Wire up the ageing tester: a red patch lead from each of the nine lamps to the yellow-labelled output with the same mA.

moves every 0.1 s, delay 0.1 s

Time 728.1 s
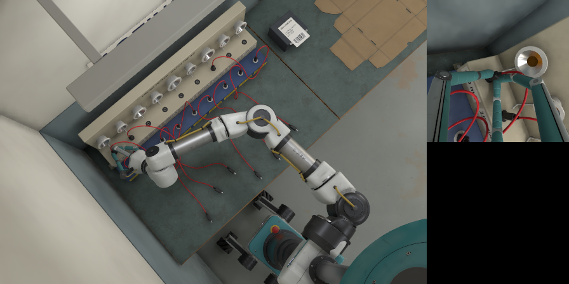C580 R406851306427557536519467592005t500486695i497505697m493502701e538798319

R500512499
R500508499
R500503499
R500500499499500498500
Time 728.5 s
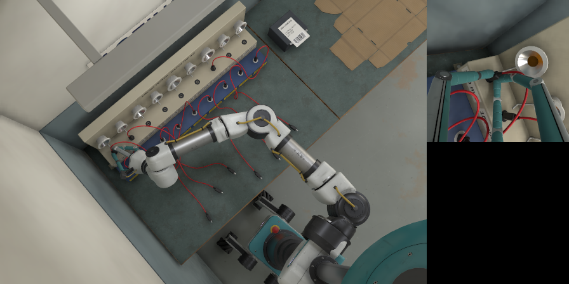C580 R406851306427557536520467592006t500486695i497505697m493502701e538798319

R500497499499500499500
hold
hold
R501498498
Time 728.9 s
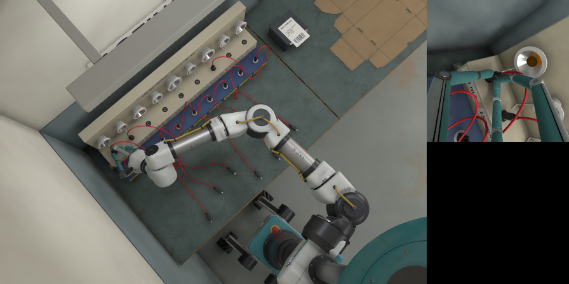C580 R406851306427559536519467593006t500485696i497504697m492502701e538797320

Rt500535484i457469465m556471459
Rt500528489i464473474m548475469
Rt500526490i467475476m545477471
R500498498
Rt500496500i497492497m515494493
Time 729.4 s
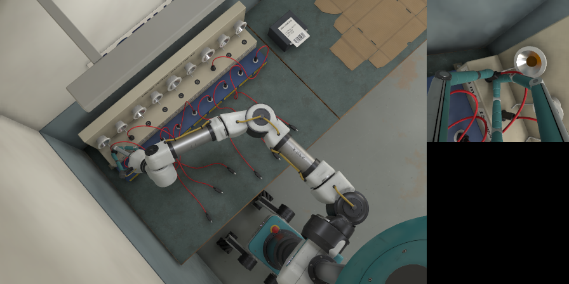C580 R406850307427559536519467593006t500484696i497504697m492502701e538797320

Rt500490500i509499502m502502498
Rt500488500
hold
Rt500500501i504498501
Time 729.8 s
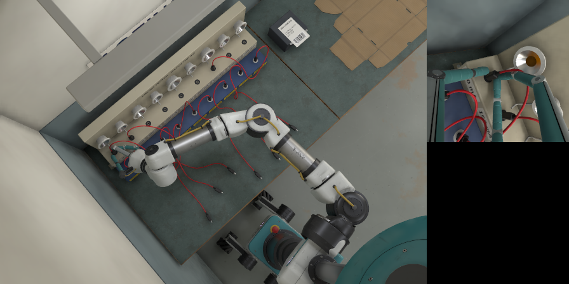C580 R406850307427559536519467593015t500472696i503505699m492503700e538797320

Rt500505501i505497501m502500500
Rt500506501i507495501
Ri508494501
Ri509493501
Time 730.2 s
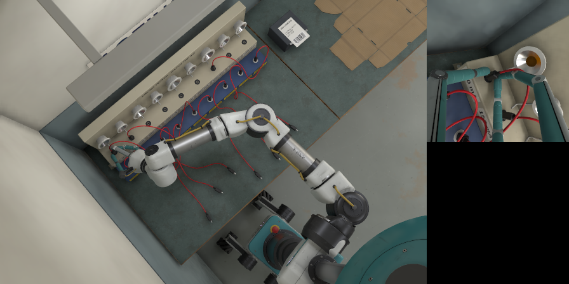C580 R406850307427559536519467593011t500478697i505504700m493503700e538797320

Ri508492501
hold
Ri506493500
Ri505493500
Ri504494499
Rt500502499i503494499
R503495495497500499500i502495498
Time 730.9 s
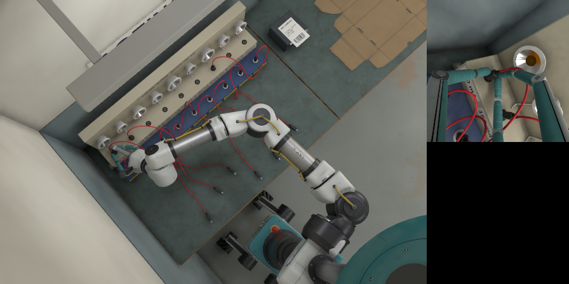C580 R406850307427559536520467592011t500478697i506503700m494504700e538797320

R510488494492501497500
R518479492486502493500i501495499
R524470489481503489500i499494499
R529469487477504484500t500499500i496497500
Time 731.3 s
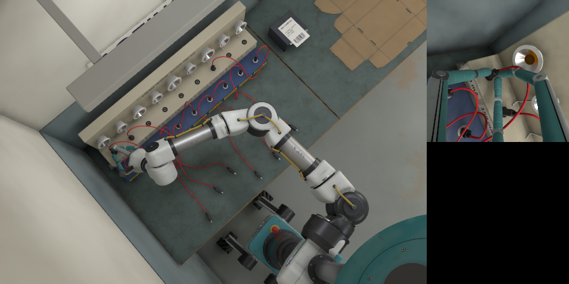C580 R409847305430565531520476595011t500480696i508500699m494504700e541795322

R532470484475505480500t500497502i497502501
R539480476477508478500t500496502i499504501
R548495466482512476500t500496502
R554510458487515474500i500503500
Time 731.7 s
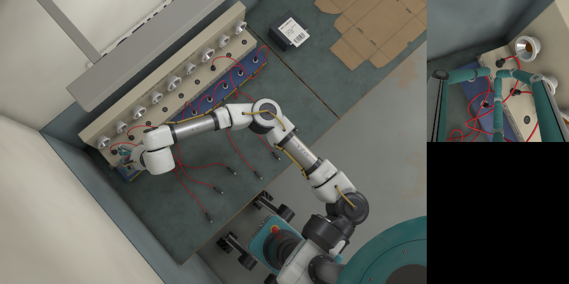C580 R421840298448584515524497597012t500476698i505501699m494504700e540790321

R558519454490517474500t500498501i500502500
R559524454490518474500
R560526455489518474500
R560527456488518474500
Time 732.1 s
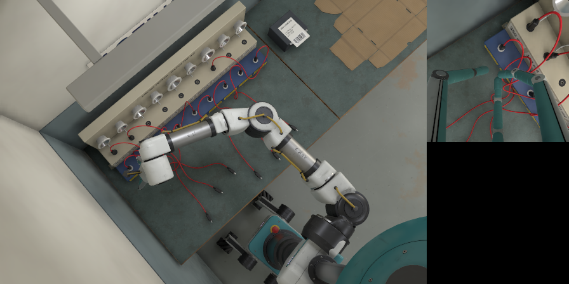C580 R442847283476597510542501591014t500473700i506503700m494504700e536790317

R560527456487517475500
R560527456485517476500
R561528458484518477500
R561529459483518478500
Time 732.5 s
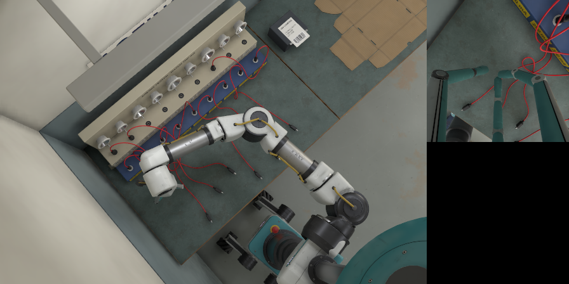C580 R463857268503600496559501581014t500473700i506503700m494504700e536799317

R561530459482518479500
R559530460482517480500
R556529463482516482500
R549526468484514485500
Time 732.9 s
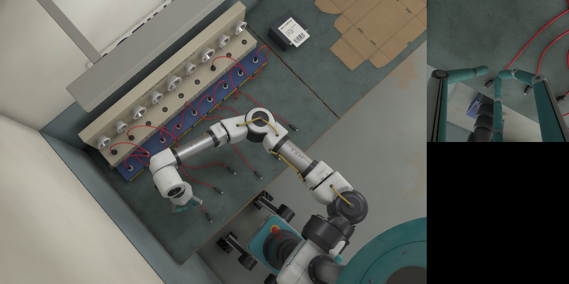C580 R484866253522594474574501567014t500473700i506503700m494504700e542815320

R540521474487511488500
R527514482491508492500
R515508489
hold
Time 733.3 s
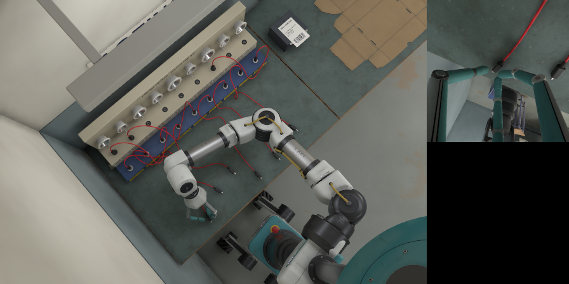C580 R496873244529586457582500557014t500473700i506503700m494504700e549825323

hold
hold
hold
R498505503500499500500
R496511506
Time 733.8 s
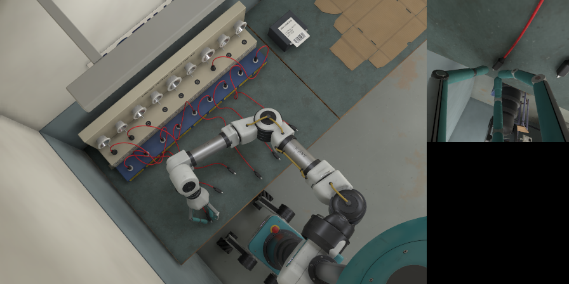C580 R497873243530585456583500556014t500473700i506503700m494504700e549826323

R496515507
R497515505500499500500
R499510501
hold
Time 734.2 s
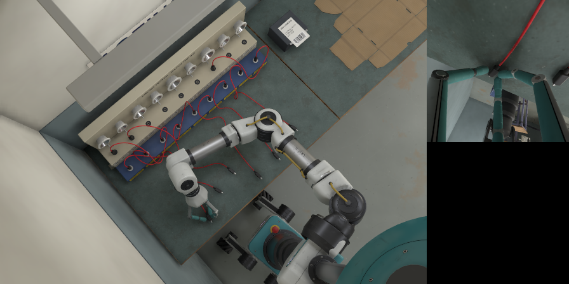C580 R496878245530585456582500557014t500473700i506503700m494504700e550828323

hold
Ri502500501
Ri503500502
Ri505500502
Rt500505500i498498501m505498500
hold
Rt500505500
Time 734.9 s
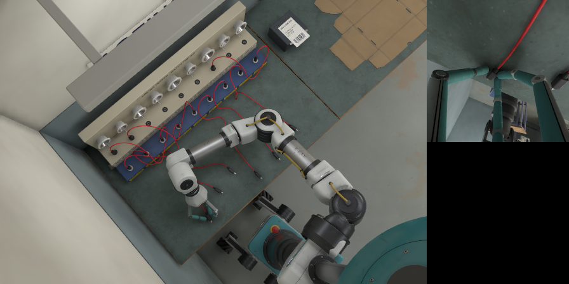C580 R496878245530585456582500557011t500476700i504503699m494503701e550828322

Rt500505500
R501501498t500508498i490494496m514493494
Rt500525490i469482482m535481480
R501495498502500501500t500540481i452472465m552471462
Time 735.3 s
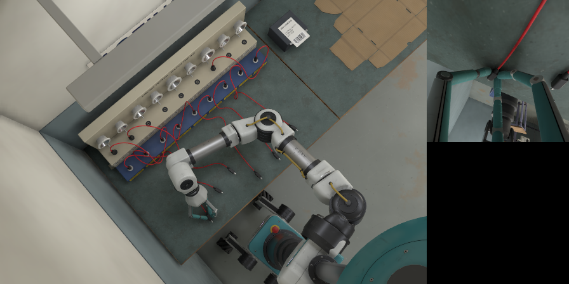C580 R496878245530585456582500557007t500480699i503502699m495502701e550828322

R500484499505500503500t500544478i448469458m556469455
R495471508509497507500t500539481i451470462m553470459
R486462524514493511500t500530488i459474472m546474469
R477458540518489515500t500527489i463475475m543475472
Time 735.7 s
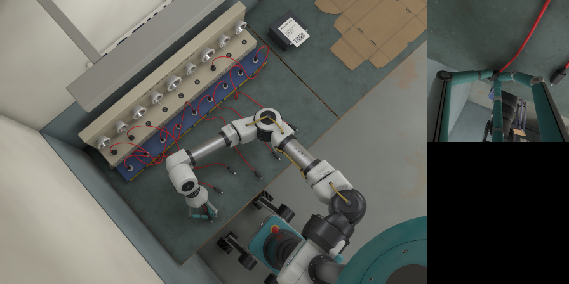C580 R495874247527589462581500559004t500484697i501503698m495502700e548821324

R470455552520486517500t500528489e496442510
R468453559521485519500e504431513
R467452563521484521500e511433514
R467454565520483523500e520443516
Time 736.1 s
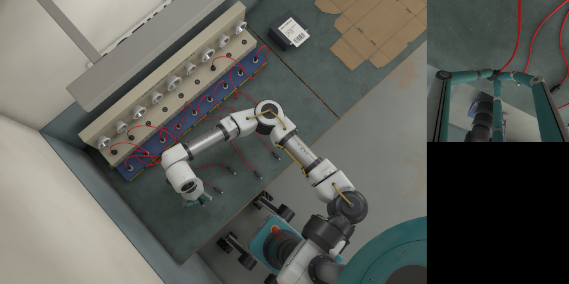C580 R485860266513598486571501570004t500483697i501503699m495502701e548800327

R467458566519483524500
R466465569519483525500
R465472571518482527500
R465479573517482528500e547503526
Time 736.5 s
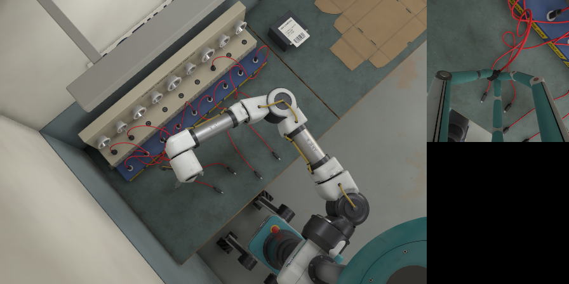C580 R472847290487599508556501583004t500483697i501503699m495502701e557789333

R465486575515482530500t500531487i460474472m546474469
R465490576514482531500
R465492576513482532500t500535485i455472467m550472464
R462497567512485532500t500539482i451469462m554469458
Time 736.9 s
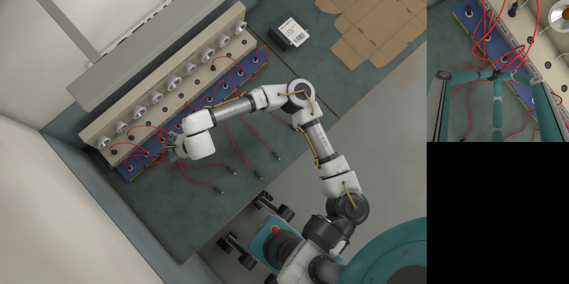C580 R459842316453586518537501593004t500483697i501503698m495502701e575794341

R457506552510489532500t500541480i449468459m556468455
R456514533509494529500
R461516517507497524500
R472513506504499518500t500540481
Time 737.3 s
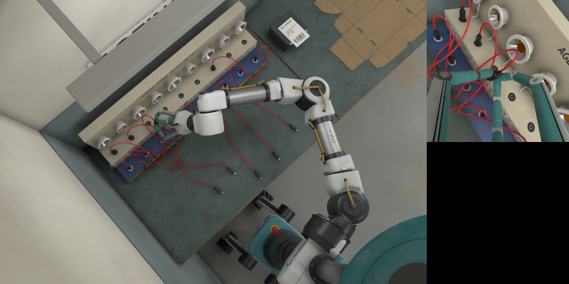C580 R444843334425563520525500597004t500484696i499503698m494502701e583805343

R484507501
Rt500533486i458472468m551472464
Rt500528489i465476475m545476471
R500500498i465476476
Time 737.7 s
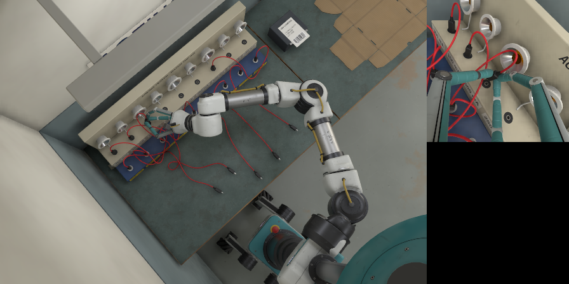C580 R438845335418553521525500597005t500484697i498503698m493501701e584809343

hold
hold
hold
hold
R500499498502500499500
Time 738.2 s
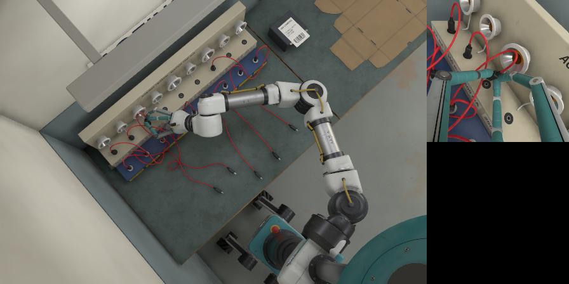C580 R438845335418553521525501597005t500484697i498503698m493502701e584809343

R500499498504500498500
R500499497505500498500
R500500497506500498500
R500500498506500498500
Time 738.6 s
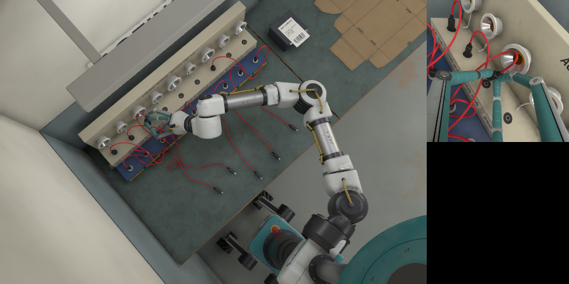C580 R438845335419554523525496597005t500484697i498503698m493502701e582809342

R500500497506500497500
R500500497506500497500
R500500497506500497500
R500500497505500498500
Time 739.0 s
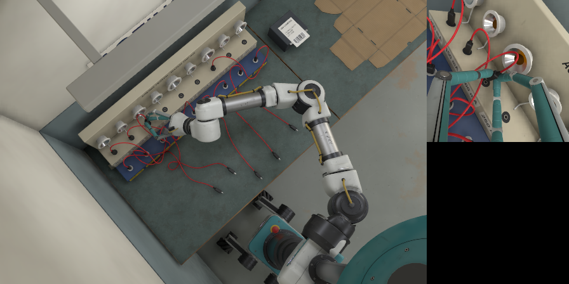C580 R438846335421555527524488596005t500484697i498503698m493502701e581807342

R500500497505500498500
R500500497506500498500
R500500497506500497500
R500500498506500497500
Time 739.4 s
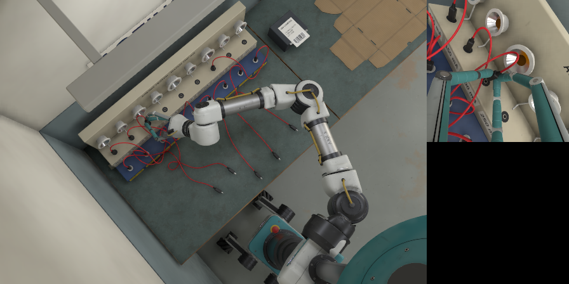C580 R438846335422555530524482595005t500484697i498503698m493502701e579807342

R500500498506500497500
R500500497506500497500
R500500497506501498500
R499501497
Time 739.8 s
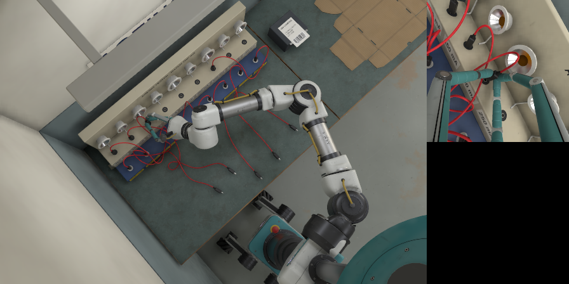C580 R438847335424555534523475594005t500484697i498503698m493502701e577806341

R500503498503500499500
R500504499
R500505499
R500506498
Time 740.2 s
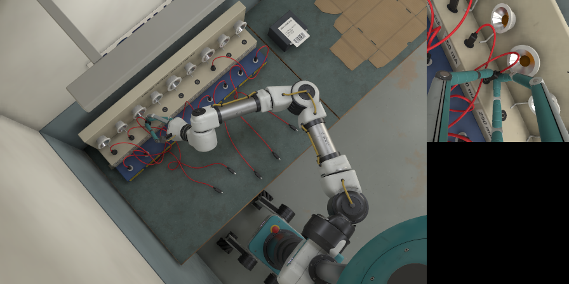C580 R438848335424555535523472593005t500484697i498504698m493502701e576806341

R500507498501500500500
R501509498t500530488i463474473m547475468
R500510498502500499500t500535485i458471468m552472463
R500509499t500539482i454469463m556470457
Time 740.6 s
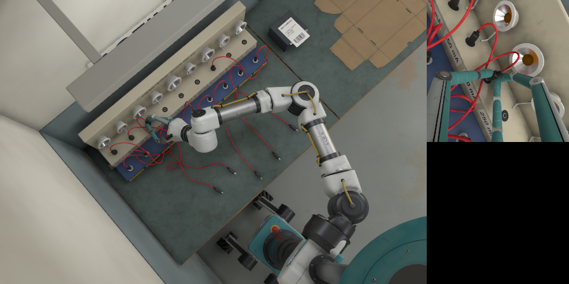C580 R438849335424554536523471593005t500484696i499504698m494502701e576807341

Rt500540480i452468460m558468454
Rt500540481
hold
hold
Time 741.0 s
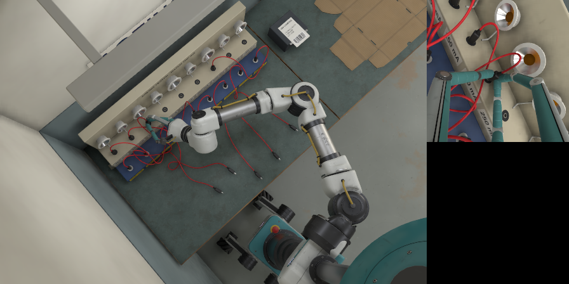C580 R438850335424554536523470593005t500486696i498505698m494503701e576807341

R500507498501501499500
R501509498502501499500
R501511498
R501512498502500500500
R501511499
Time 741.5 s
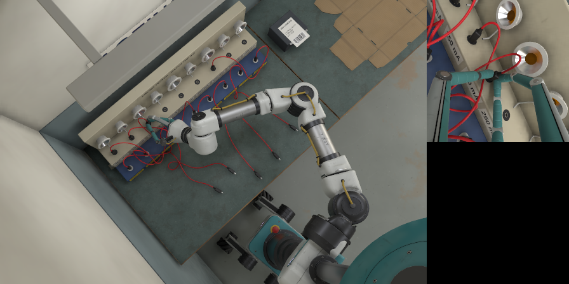C580 R438851334424554538524469592005t500486696i498505698m494503701e575808341

R501513499
hold
hold
R500508499t500538482
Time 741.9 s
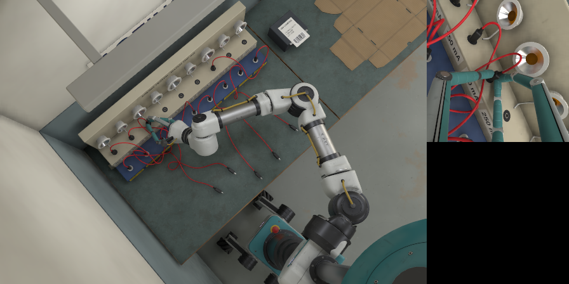C580 R438851334423552538524468592005t500486695i498505698m494503701e576809341

R500504499499500498500
R500500499498500498500e500494501
R500497499498500498500
hold
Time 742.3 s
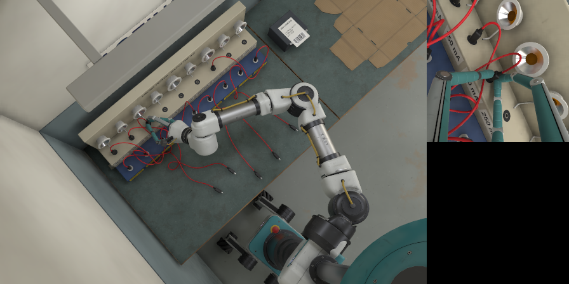C580 R438851334424553537524469592005t500486695i498505698m494503701e576807341

R501498498499500499500
R501498498
Rt500536484i456468464m555469458
Rt500537483i455468463m556469457
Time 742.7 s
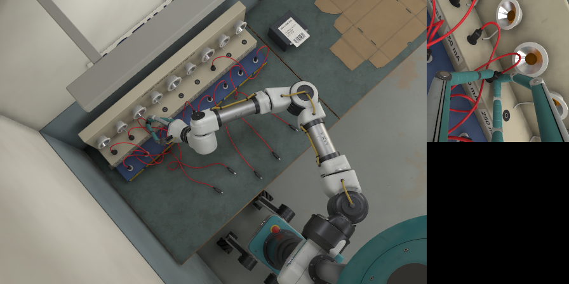C580 R438851334425554537523470592005t500485696i498505698m493502701e575806341

Rt500531488i461472471m550473466
Rt500492500i508499502m501501498
Rt500488500
Rt500487499
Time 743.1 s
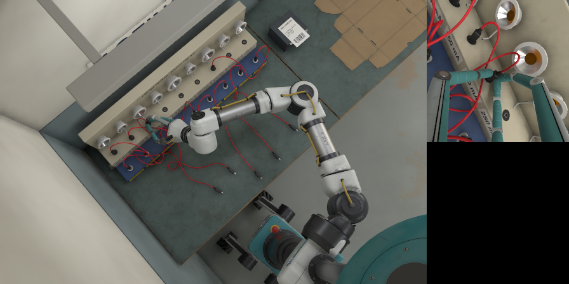C580 R438850335425555537523470592010t500479696i503505699m493503700e576806341

Rt500493500
Rt500503501i502496500m502499499
Rt500507501i503494499m503498499
Ri504492499m505497499
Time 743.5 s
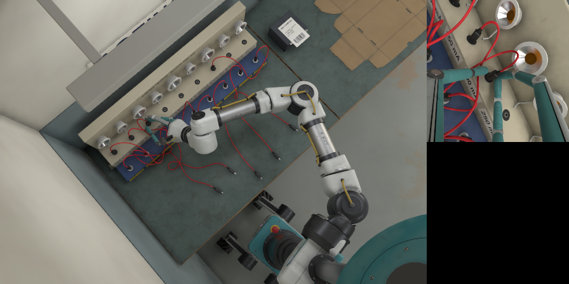C580 R438851335425555537523470592012t500477696i505505700m494504700e576806341

Ri503491499m505497499
Ri503491499
Ri501492499
hold
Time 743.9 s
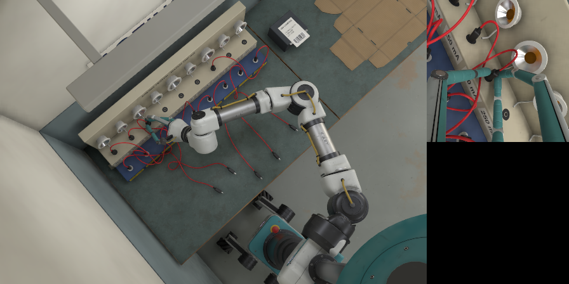C580 R438851335425555537524470592009t500478696i507502699m496502700e576806341

hold
R507491494495501498500t500501500i498501500m499501500
R516482491488502495500t500502501i497502500
R525472488481503489500i496501500m498501500
R531467486477504484500i496498499
R535471480475504478500t500497501i499498500
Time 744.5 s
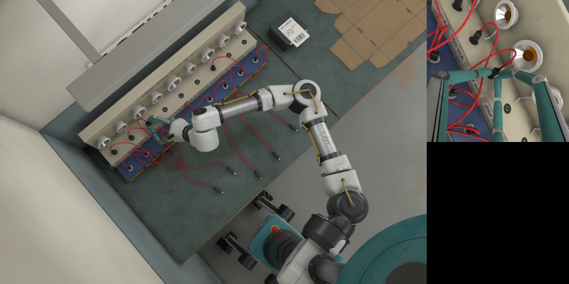C580 R444846332430564531524481595010t500480697i505505700m493503700e578801342

R540481470476504474500t500495501i501499499m501500499
R545498458480505470500t500495502m502500500
R548514448485506467500t500496501
R550525443488507465500
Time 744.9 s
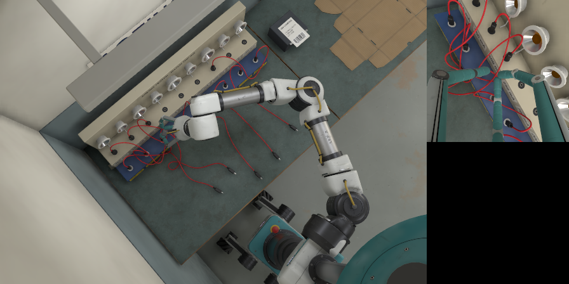C580 R458843321452587514527500596013t500475699i506504699m494504700e573795340

R551531441489507464500
R551533442489508463500
R551534443488507464500
R551535443487507464500e470511484
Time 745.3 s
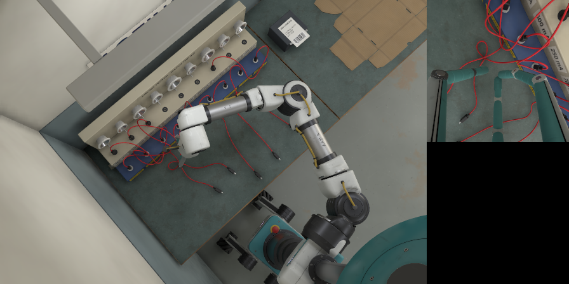C580 R477854301491600503535500594014t500473699i506504699m494504700e561796335

R551536444487507465500e474507485
R550536446487507467500e479509487
R546536451487507470500e483520488
R538531459488506475500e488521491
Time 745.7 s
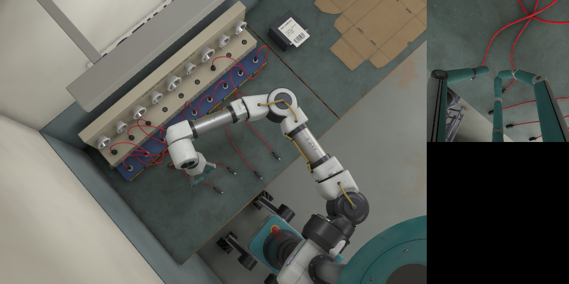C580 R496866282528595487542500591014t500473699i506504699m494504700e554800331

R529525469491504481500e491516493
R518514481494502488500e494508496
R509507490
R503502496499501498500
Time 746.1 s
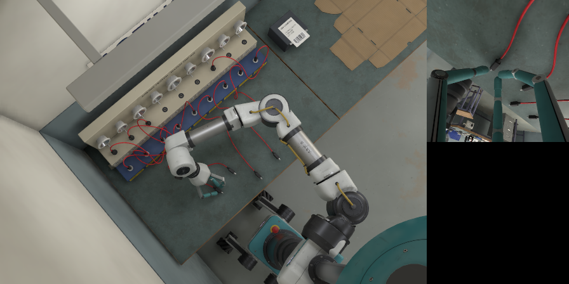C580 R506873271546585476546500589014t500473699i506504699m494504700e551803329

hold
hold
hold
R497505501500501500500
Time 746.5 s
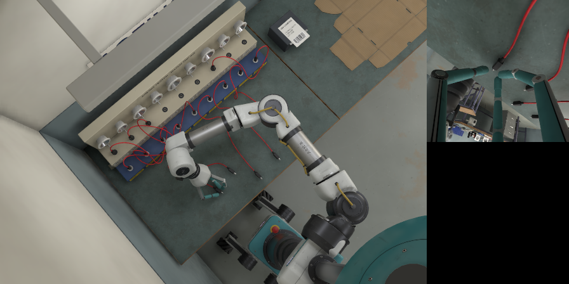C580 R506873271547585475547500588014t500473699i506504699m494504700e551804329

R494511503
R493515503500502501500
R495514502
R498509500
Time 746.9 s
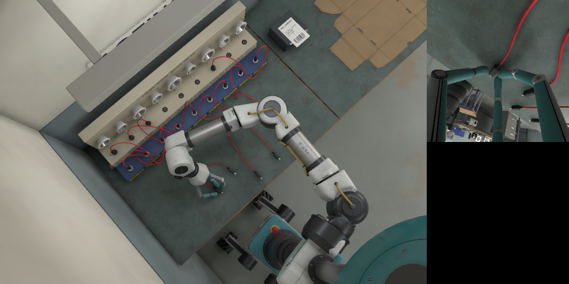C580 R504878272546585474548500588014t500473699i506504699m494504700e551806329

hold
Ri500499501
Ri502499502
Ri503499503
Ri505499503
Rt500504500i498498500m505498499
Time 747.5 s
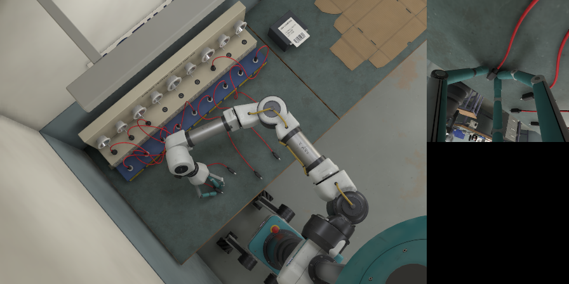C580 R504878272546585474549500587013t500473699i504503699m493504700e551806329

hold
Rt500504500
Rt500504500
hold
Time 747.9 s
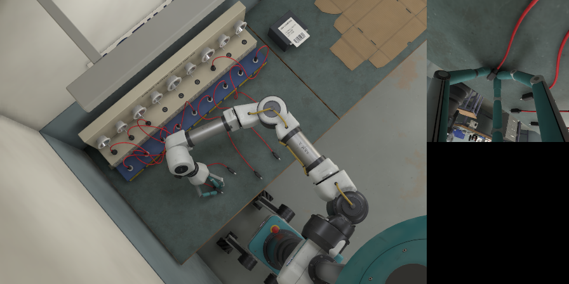C580 R504878272546585474549500587009t500478699i503502699m494503701e551806329

Rt500507498i491494496m513494494
R501495498501500501500t500524491i471482483m534482481
R501486498503500504500t500539482i454472466m551472464
R498474506505499509500t500540481i451472463m552471461
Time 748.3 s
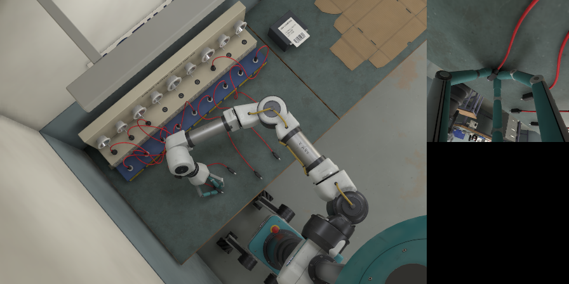C580 R504878272545586475549500587004t500482698i502502698m496501700e551805329

R492464519508498515500t500531487i459476473m544476471
R485458534510497520500t500527489i463477475m541477473
R479453545512496524500
R476451552513496526500t500528489
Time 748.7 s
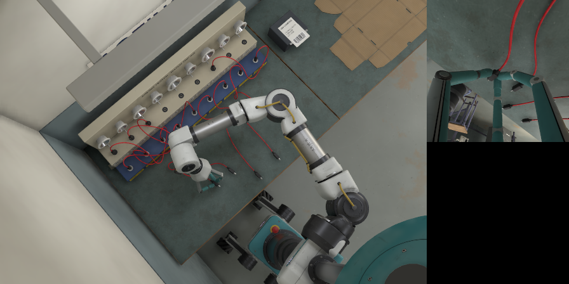C580 R499866282527595486546500589004t500483697i502502698m495502700e558795334

R475450555513496527500e540464517
R474453557513496528500e543469516
R473457559513495529500
R473464561513495530500
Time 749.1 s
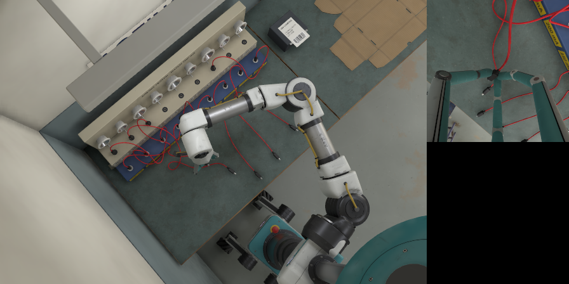C580 R489851302497600501542500591004t500483697i502502698m495502700e572784339

R472471563513495531500
R472479564513496532500
R471484565513496532500
R471489564513496533500t500530488i460476473m544476471
